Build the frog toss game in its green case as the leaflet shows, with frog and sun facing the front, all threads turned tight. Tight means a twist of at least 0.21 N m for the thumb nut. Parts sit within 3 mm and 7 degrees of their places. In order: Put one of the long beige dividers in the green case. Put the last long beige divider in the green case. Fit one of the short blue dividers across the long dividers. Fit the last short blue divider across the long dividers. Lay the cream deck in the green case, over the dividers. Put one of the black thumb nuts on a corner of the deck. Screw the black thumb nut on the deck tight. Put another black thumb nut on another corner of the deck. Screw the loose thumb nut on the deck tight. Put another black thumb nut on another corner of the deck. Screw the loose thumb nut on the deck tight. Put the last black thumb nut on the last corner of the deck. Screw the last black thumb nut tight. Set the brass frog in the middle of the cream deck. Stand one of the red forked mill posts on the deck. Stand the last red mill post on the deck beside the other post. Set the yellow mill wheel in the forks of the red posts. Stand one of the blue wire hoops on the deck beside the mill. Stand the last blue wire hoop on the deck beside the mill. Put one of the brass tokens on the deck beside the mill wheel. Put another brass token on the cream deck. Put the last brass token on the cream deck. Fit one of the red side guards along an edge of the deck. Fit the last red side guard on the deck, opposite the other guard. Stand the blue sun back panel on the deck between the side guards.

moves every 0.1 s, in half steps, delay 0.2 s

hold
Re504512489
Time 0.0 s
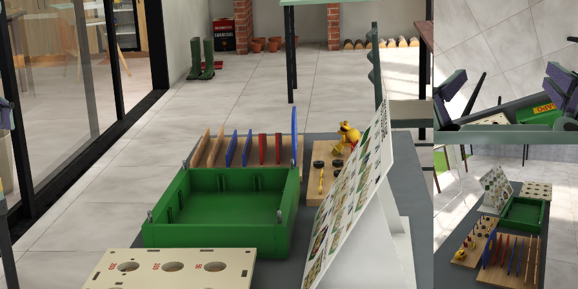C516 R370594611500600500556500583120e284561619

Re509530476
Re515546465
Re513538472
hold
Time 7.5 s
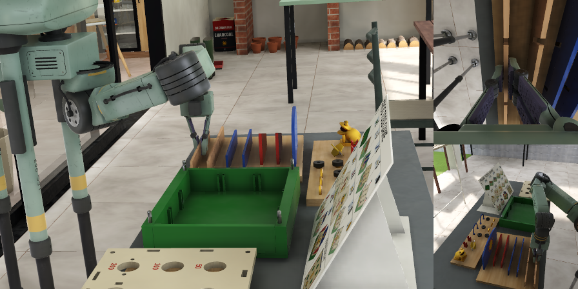C516 R479639713500600500599500488006e476573623

hold
hold
hold
hold
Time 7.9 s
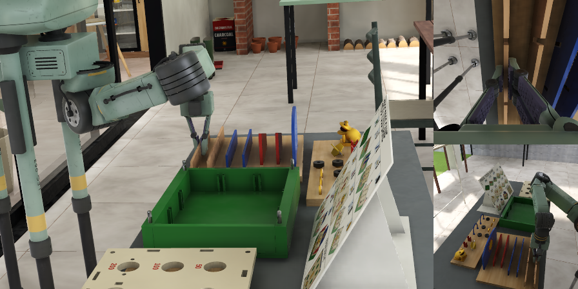C516 R479639713500600500599500488005e476573623

R500482500
R500464500
R500454500
R500454500
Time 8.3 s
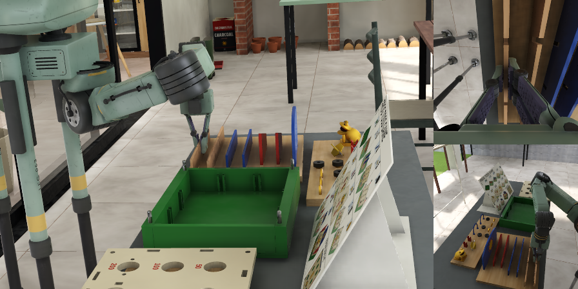C516 R479636713500600500599500488005e476572623

R500470500
hold
hold
R500500500
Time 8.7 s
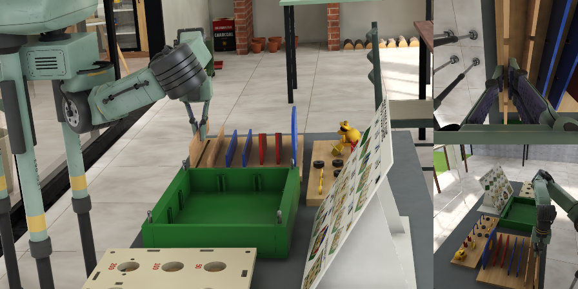C516 R478629713500600500599500488005e474569623

R501498497
R506492480
R511484457500502500500
R517474431
R522466413
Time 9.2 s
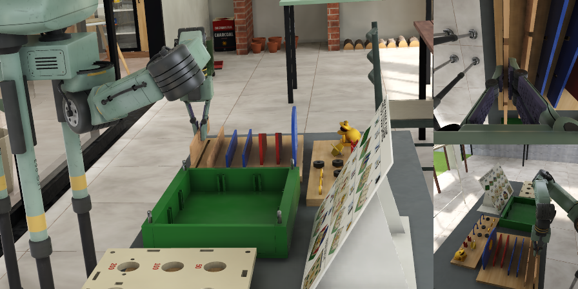C516 R479628711500600500599500488005e473569622

R524462403
R525462401
R523462401497502499500e409496456
R525462401e405482465
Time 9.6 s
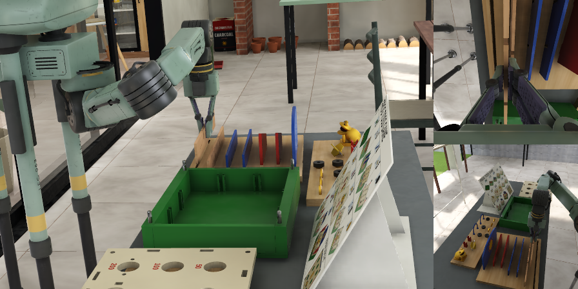C516 R483622695500600501599500487005e459575609

R525462401e403470476
R525464405498502501500e417478481
R526462402e422468492
R525460401e436478494
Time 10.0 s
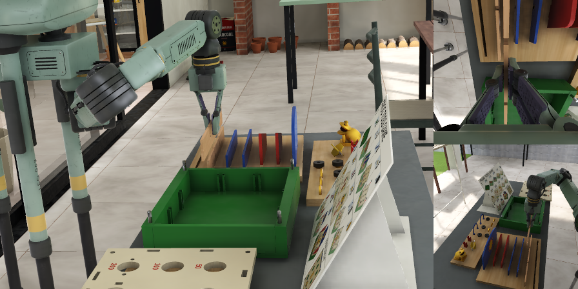C516 R489613672500600500599500486005e440573601

R523462401e453496493
R525464401e457490498
R525466401e459476506
R526468402497502499500e471482504
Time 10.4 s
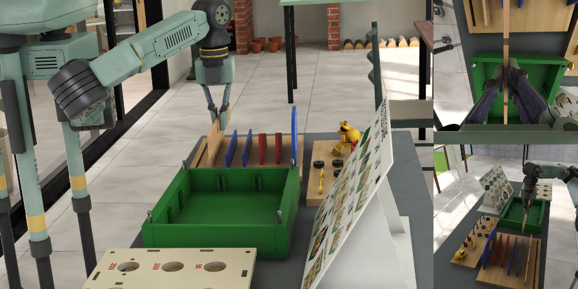C516 R494605651500600500599500485005e426570599

R527474400
R527480400500502500500e495502498
R528490397e489486505
R525502401497502499500e492484506
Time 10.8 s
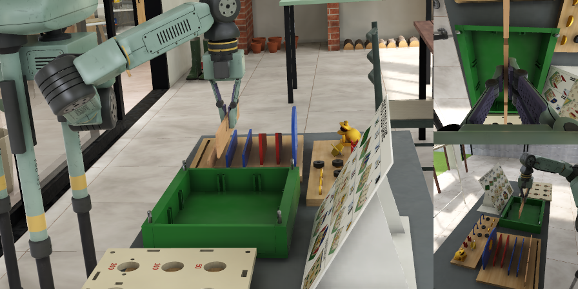C516 R499599630500600500599500484005e420567599

R524528408e497508497
R520556425497502499500
R514582454
R507594481499502498500
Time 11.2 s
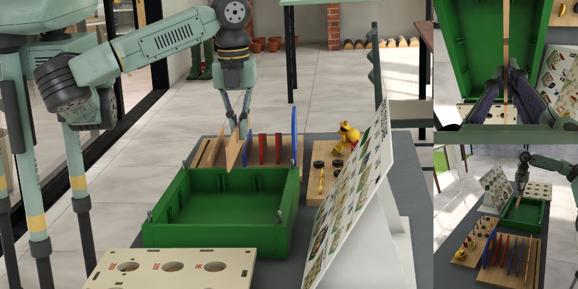C516 R504602610500600500599500483005e418567599

R502582499
R501556502
R501528502500500500500
hold
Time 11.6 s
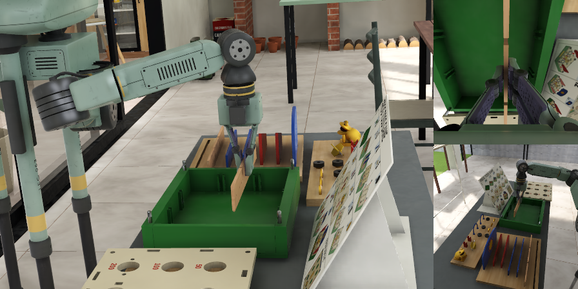C516 R505617605500600500598500482005e417576596

hold
R500500500
hold
R501508502
R502514504
R501518502
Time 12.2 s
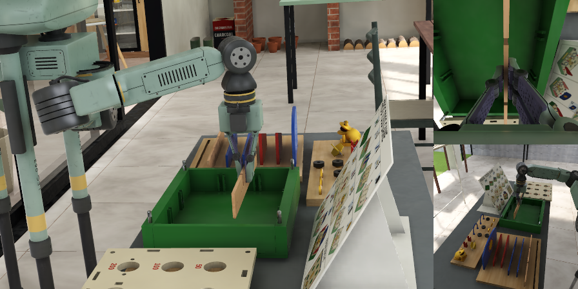C516 R505621606500600500598500482005e417578596

R500518500
R500520500
R500524500
R500532500
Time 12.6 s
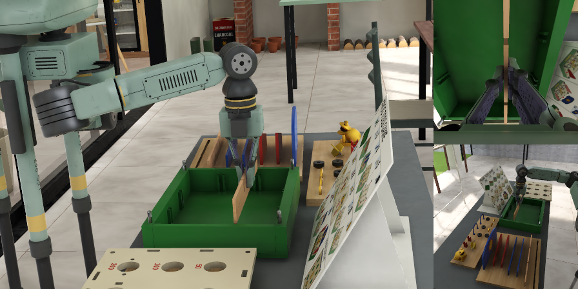C516 R505625606500600500598500482005e417579595

R500538500
R500540500
R498536501
R499528498
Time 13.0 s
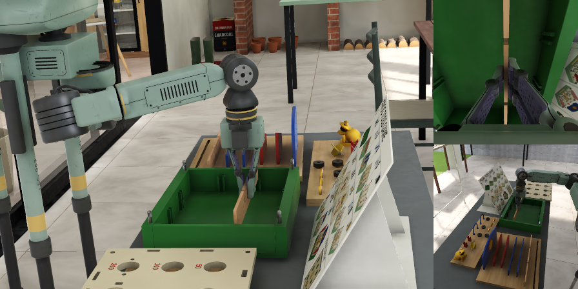C516 R505631606500600500598500482005e416582595

R499518498
R499510498
hold
hold
